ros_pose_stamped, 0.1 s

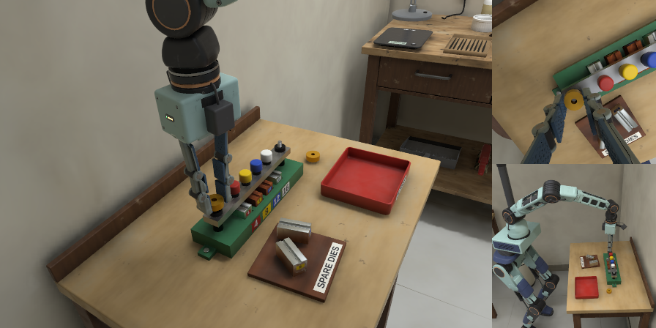R 611 122 100, 0 -1 -100, 11 -99 1, 27. Base. Camera 200 350 465, 67 -48 -56, -62 -78 -7
pose: {position: {x: 0.6112, y: 0.1223, z: 0.0997}, orientation: {x: 0.999, y: 0.053, z: 0.001, w: 0.003}}
gripper: {position: 0.0269}
base: {forward: 0.0000, left: 0.0000, turn_left: 0.000}

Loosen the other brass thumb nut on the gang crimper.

pose: {position: {x: 0.6112, y: 0.1222, z: 0.0995}, orientation: {x: 0.994, y: 0.106, z: 0.001, w: 0.003}}
gripper: {position: 0.0000}
base: {forward: -0.0002, left: 0.0000, turn_left: 0.000}
